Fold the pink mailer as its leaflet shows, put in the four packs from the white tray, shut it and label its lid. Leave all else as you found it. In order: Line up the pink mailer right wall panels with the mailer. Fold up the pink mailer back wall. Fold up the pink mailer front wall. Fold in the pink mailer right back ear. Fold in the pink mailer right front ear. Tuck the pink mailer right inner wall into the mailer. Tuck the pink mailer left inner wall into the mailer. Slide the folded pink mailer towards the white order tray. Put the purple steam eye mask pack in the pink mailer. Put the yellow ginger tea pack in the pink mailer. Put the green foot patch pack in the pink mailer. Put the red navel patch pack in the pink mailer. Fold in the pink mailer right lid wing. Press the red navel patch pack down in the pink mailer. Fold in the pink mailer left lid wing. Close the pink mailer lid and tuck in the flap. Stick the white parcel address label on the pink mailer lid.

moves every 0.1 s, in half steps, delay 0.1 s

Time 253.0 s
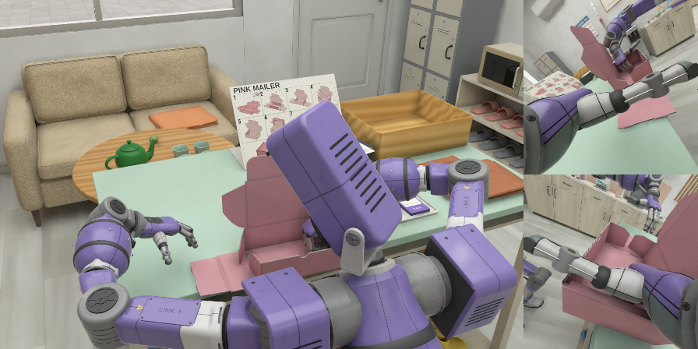C529 R539718523510598485402507480013t622501531i520532595m503528595r490533596e625656515 L443703507519597512421523443084t622499532i523397624m505402626r486397625e429671420

Li501486494m500486497r499486494
Li501487494m500486497r499486493
Li501487493m500486496r499487493
Li501488493m500486495r499489493
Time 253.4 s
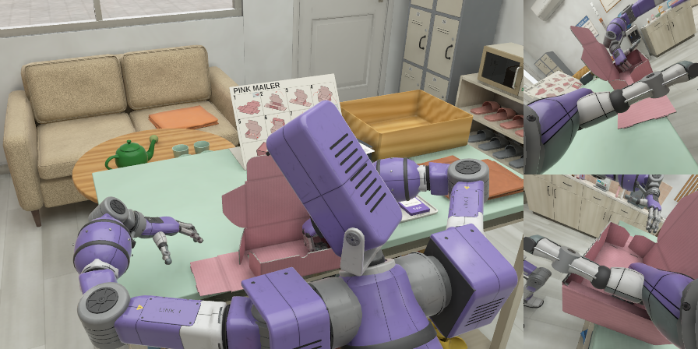C529 R539718523510598485402507480013t622501531i520532595m503528595r490533596e625656515 L443703507519597512421523443096t622499532i524379616m505384623r485378617e429671420

Li501491494m500486494r499490493
Li501494495m500486493r499491493
R503520496 Li501495496m500489494r499492493
R503524496 Li501495496m500492495r499494494
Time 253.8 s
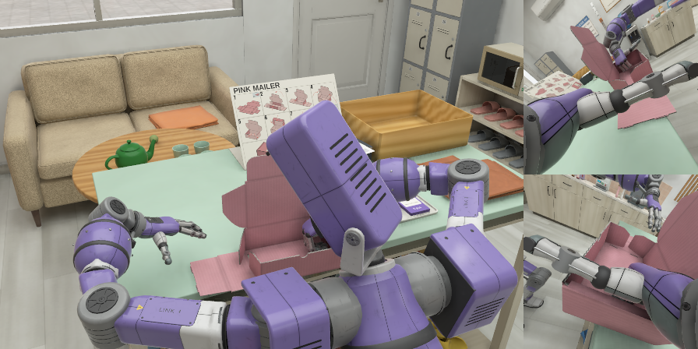C529 R539718523510598485402507480013t622501531i520532595m503528595r490533596e625656515 L443703507519597512421523443096t622499532i525369610m505365615r484365608e429671420

Lm500494497r499494494
R505524497 Li500495495m500495497r499495494
R505524497 Lm500496498
Li500495495m500496497
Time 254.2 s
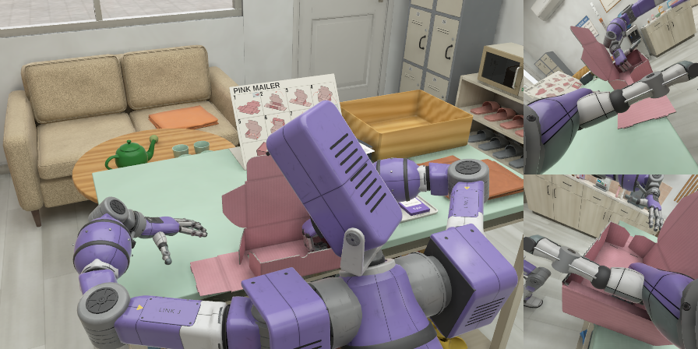C529 R538719523510598485402507480013t622501531i520532595m503527594r490532595e625656515 L443703507519597512421523443096t622499532i526364606m505357610r483358601e429671420

Rr500508509 Lm500496497
Rr500509509 Li501496495m500496497
L499504503500498500500i501496495
R505526497 L504518509499496503500i501496495m500497498
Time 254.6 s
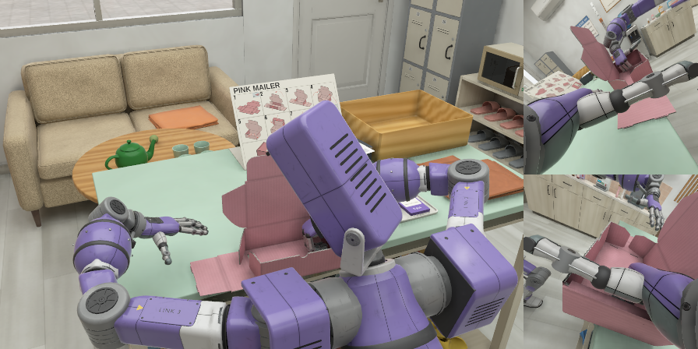C529 R538719523510598485402507480013t622501531i520532595m503527594r491532595e625656515 L443703507519597512421523443096t622499532i526360602m505352607r483357599e429671420

Rr499508509 L513536518497494504500
L530558528496492504500i500496495m500498499
L541566533495494507500
L552546519497506504500i500497496
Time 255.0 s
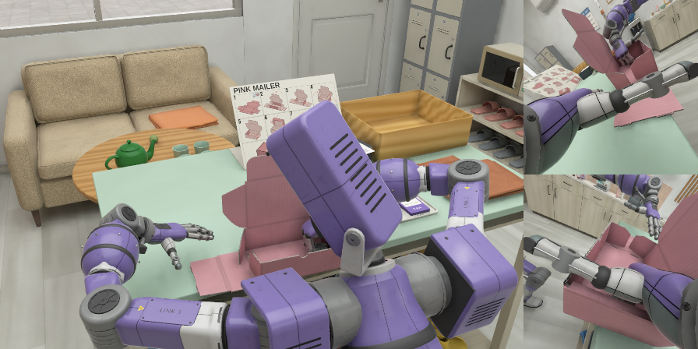C529 R538719523510598485402507480013t622501531i520532595m503527593r493533595e625656515 L447712511516598511423519439096t622499532i526359600m504349605r483357599e429673421

L559516497498520501500e503498510
L562502476500536500500
L567500464500546500500
L574506465499538498500
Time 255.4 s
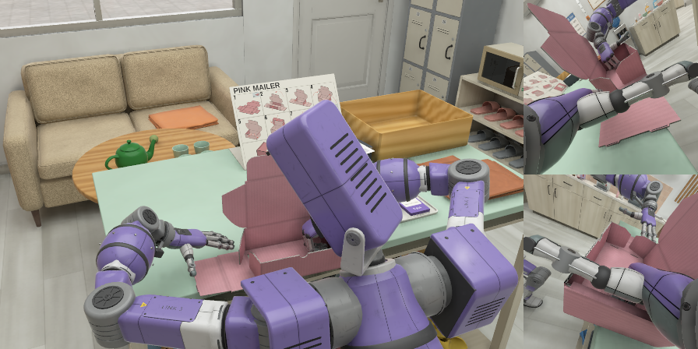C529 R538719523510598486402506480013t622501531i520532595m503527594r494533595e625656515 L460716509516599507413517453096t622499532i526358599m504349605r483357599e430674424

L580506473499522498500
L580512495m500499498
L575516516i501496495m500497496
L555518533i507496495m500499498e513506543
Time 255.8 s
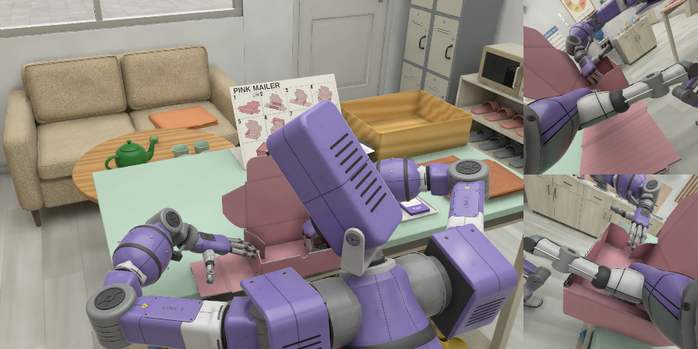C529 R538719523510598486402507480013t622501531i520532595m503527594r494533595e625656515 L476717505517598505408518465096t622499532i523358598m504349604r483358600e430676425

L530514541i508497495m500501500r500500501
L511508530i504497495m500502502r500502503
L502498513i499500500
L489466496i497499499r499501501
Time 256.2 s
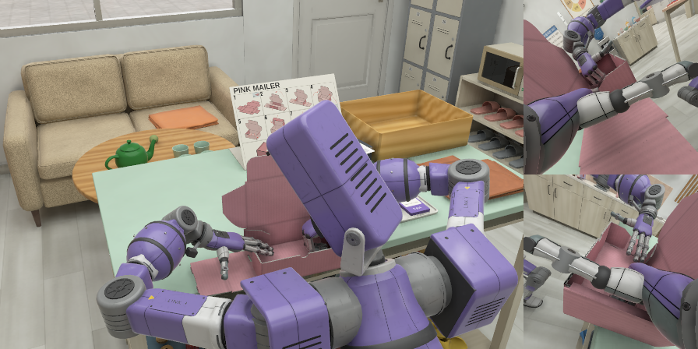C529 R538719523510598486402507480013t622501531i520532595m503527594r494533595e625656515 L482719511517598505408518466096t622499532i530356596m504349604r484358601e433677433

L481434485i497500500r498499498
L473422473i498500500r497496495
L463426463r497495493
L445452449499496498500r498495494e484476441
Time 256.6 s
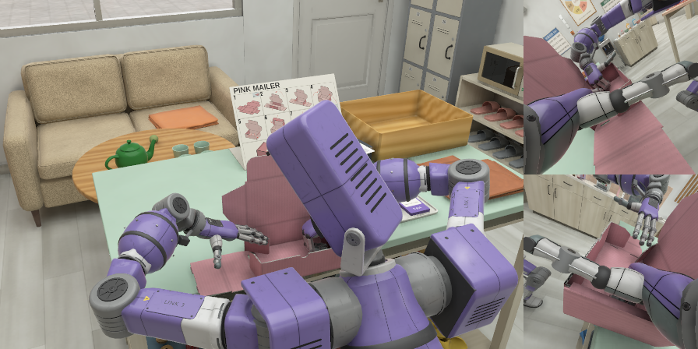C529 R538719523510598486402506480013t622501531i520532595m503527594r494533595e625656515 L478706506517598505408518466096t622499532i527357598m504349604r481357599e431673429

L427476436499494498500r501500500e484484423
L419488429499494498500r502502503e487490412
L420494426499494498500r502503504e493492414
L428504424500494496500e497492414
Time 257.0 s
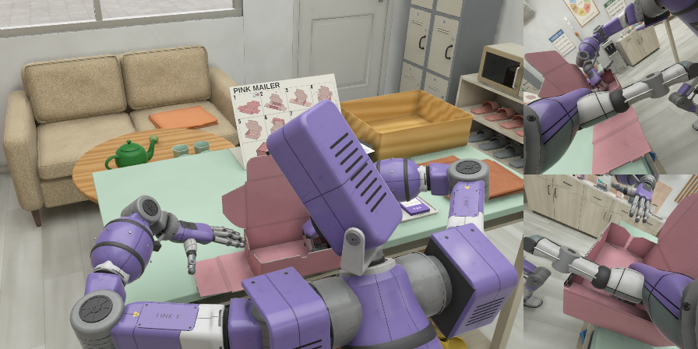C529 R538719523510598485402506480013t622501531i520532595m503527594r494533595e625656515 L463700492518598507409519462096t622499532i526357598m504349604r482356598e428669414

L440520421501494493500e503494409
L451538417503496492500
L460550412504496489500
L465558408503498487500
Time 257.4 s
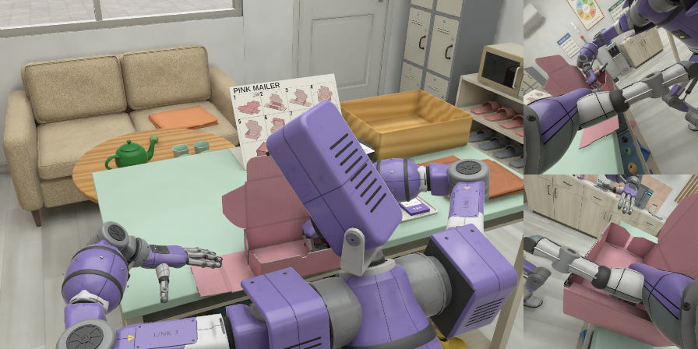C529 R538719523510598486402506480013t622501531i520532595m503527594r494533595e625656515 L452705474523597510412524459096t622499532i526357598m504349604r482357599e429668394

L466560414504498487500
L473572437505498488500
L484582468504498489500
L491596491504498489500
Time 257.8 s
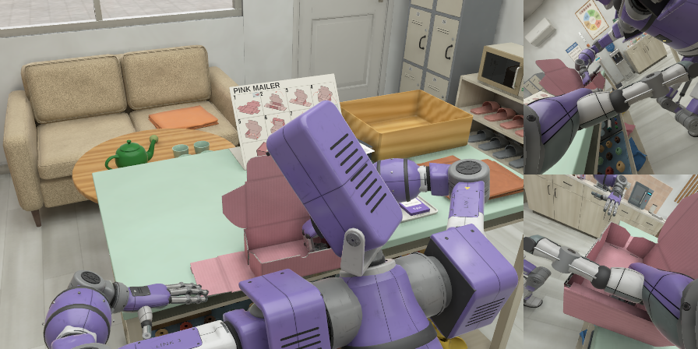C529 R538719523509598486402506480013t622501531i520532595m503527594r494533595e625656515 L446719459531594514416534459096t622499532i526357598m504349604r483357599e433665379

L498596510504500489500
L513572531504500489500
L530540550503500492500
L539518559502500495500
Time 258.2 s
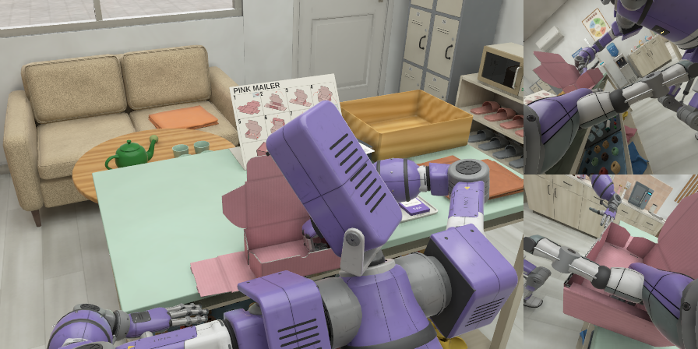C529 R538719523510598486402507480013t622501531i520532595m503527593r494533595e625656515 L447735462539591517419543460096t622499532i526357598m504349604r483357599e431670385

L539502556503500496500
L529468539501500502500
L522440521497500508500
L524434512495500512500
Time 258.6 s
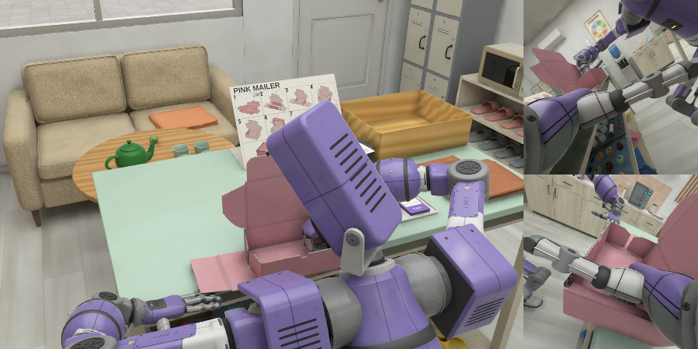C529 R538719523510598486402507480013t622501531i520532595m503527594r494533595e625656515 L455732471539590518419543460096t622499532i526357598m504349604r483357600e430673391

L537442515493500513500
L552462523492500515500r501500500
L566474529493500517500
L570478532495500512500m498500501r501498498
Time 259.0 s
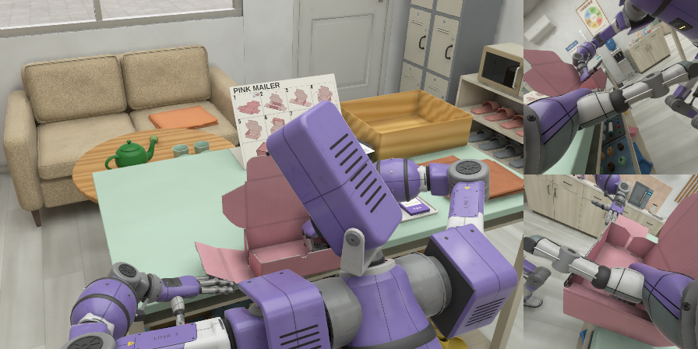C529 R539719524510599486402507480013t622501531i520532595m503527593r494532595e625656515 L462721474530595513415532458096t622499532i526357598m507350605r483359601e430670389

L565482532494500510500m492501502r499496496e493498535
L541484524m489502502r499495494
L521490514497500504500m489502502r499494493
L498500505m489501500
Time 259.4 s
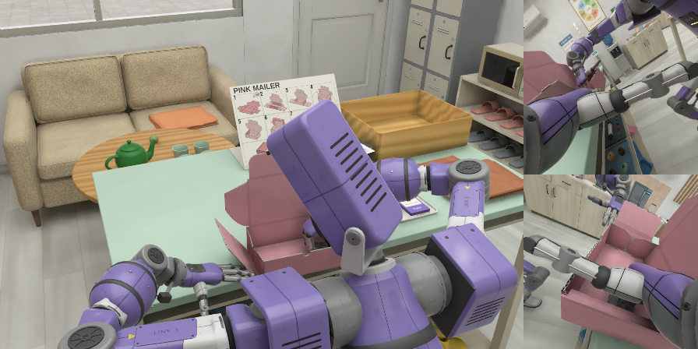C529 R539719524509599486402506480013t622501531i520532595m504527593r494532595e625656515 L473717478525596511413527458096t622499532i526357598m506350605r482357600e429670394

L476506496m489501500r501495494
L440512483499498498500m489502501r502497496
R504526494 L410514472502498495500m492502501r504498498
Rr496508509 L393508473505498488500m498501500r504501502
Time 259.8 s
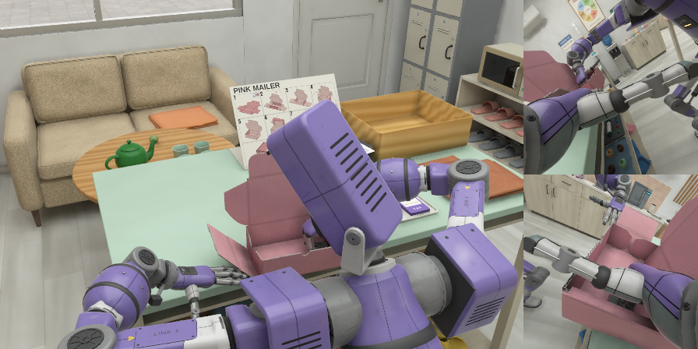C529 R539719524509599486402506480013t622501531i520532595m503528593r494533595e625656515 L466718476526596511413528459096t622499532i526357598m497350605r483354596e429669393

L390496481506498486500m506499500r503505505
L410472507507504483500m507498499r500504504
L432452530506508481500m505499499r498502502
L456448538505510484500
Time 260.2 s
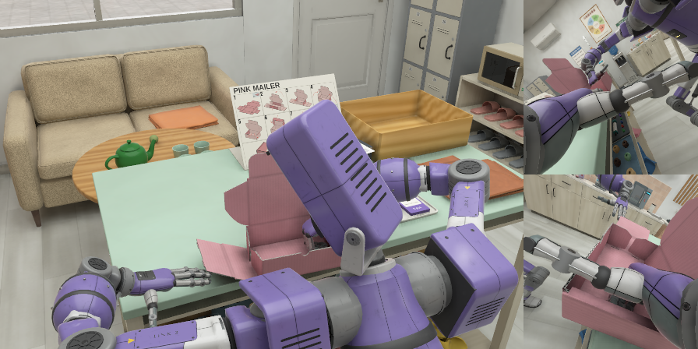C529 R539719524509599486402506480013t622501531i520532595m503528594r494533595e625656515 L446715474536592516417540461096t622499532i526357598m502349605r485358600e429670391

L475460530504508489500r499500500
L489480519m501499500
L496494509
hold
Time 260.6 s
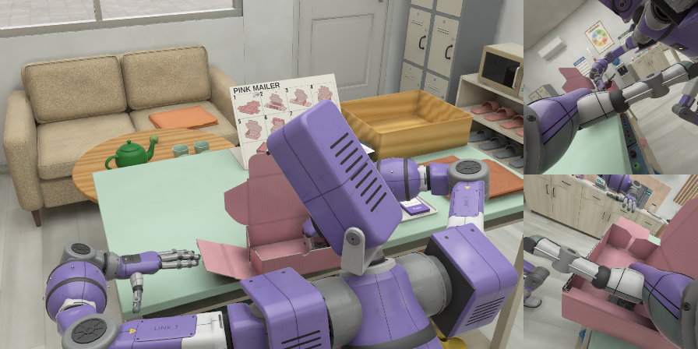C529 R538719524509599486402506480013t622501531i520532595m503528594r494533595e625656515 L442707479543589516418546466096t622499532i526357598m504349604r483358600e428671401

hold
hold
hold
L496502502
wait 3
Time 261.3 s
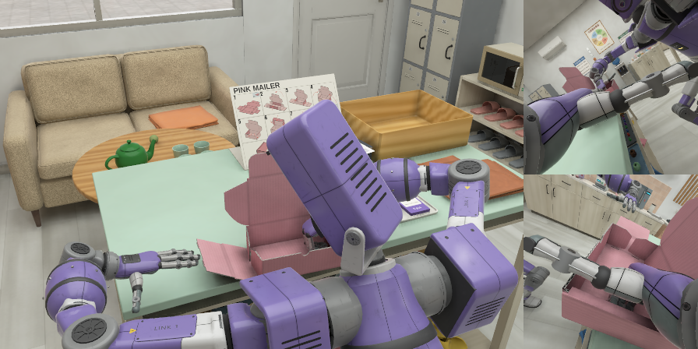C529 R538719524509599486402506480013t622501531i520532595m503528594r494533595e625656515 L441707479543589516418546466096t622499532i526357598m504349605r483358600e428671401

L499502503i498510511m500507507r502511510
Li497509509m499512511
Li497511510m499512511r502512510
Li499512509m499513510r500513508
Li501512509m498514509r497513508
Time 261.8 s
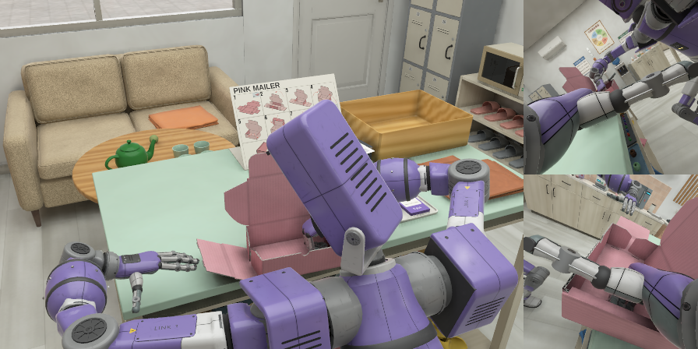C529 R538719524509599486402506480013t622501531i520532595m503528594r494533595e625656515 L441707479543589516418546466096t622499532i524369610m504359615r485369610e428671401

Li504513508m497514508r494514507
Li504514507m499514507r496514506
Li503514506m501515506r499514505
Li500514505m501515505r501514504
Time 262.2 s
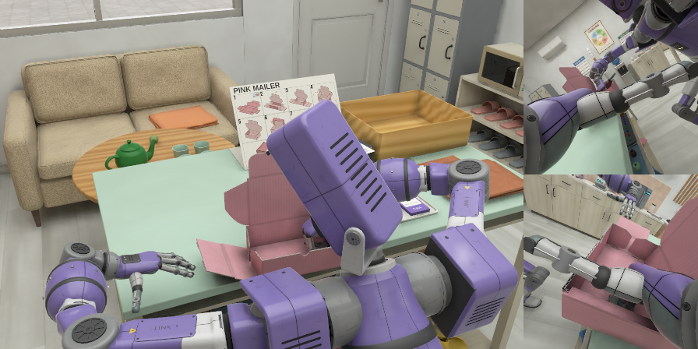C529 R538719524509599486402506480013t622501531i520532595m503528594r494533595e625656515 L441708479543589516418546466096t622499532i527386621m501377626r480386620e428671401

Li499514504m501515504r502514503
Li498514503m500515503r502514503
Li498514502m500515502r502514502
L500502504i498514501m501516501r502514501
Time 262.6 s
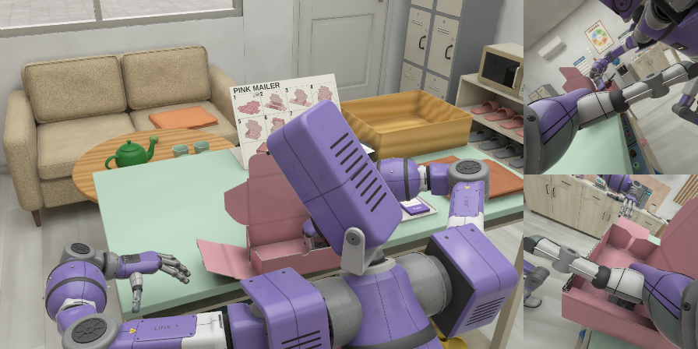C529 R538719524509599486402506480013t622501531i520532595m503528594r494533595e625656515 L441707479543589516418546466083t622499532i526405627m502396632r482404624e428671401

L508506516500502500500i498514501m501515501r502514500
L520510530500506500500i499514500m501515500r502514499e498498528
L535518552500510500500i499514499m500515499r502514498e499506552
L548520568500512500500i499514498m500515498r502514497e503512563
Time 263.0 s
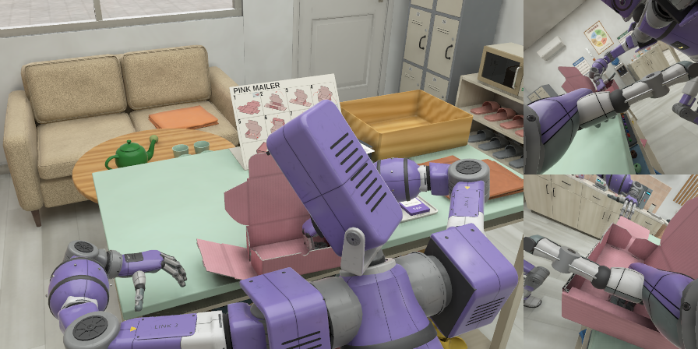C529 R538719524509599486402506480013t622501531i520532595m503528593r494533595e625656515 L443709482543589515417546467065t622499532i524423628m503416633r485423625e428672404

L560522571500510500500i498514497m500515497r502514497
L564516564500506500500i498514496m501515496r502513496
L570512554i498513495m501514495r501513495
L573506546i499513495m501514495r501512494
